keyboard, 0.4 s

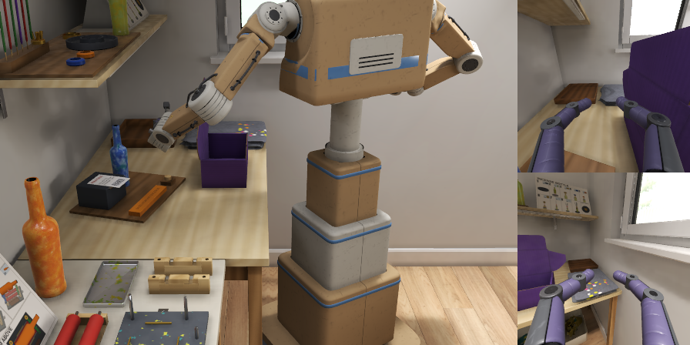R 298 531 2169, -89 -2 45, 45 0 90, 28, tips 0 -23 146, 0 22 147. L -295 594 1824, -1 7 100, 100 -2 1, 37, tips 0 27 146, 0 -26 146. Base. Camera 833, 0 40 92, 100 1 0

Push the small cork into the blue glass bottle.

L> a4 f74 s41 k11 q9 l2
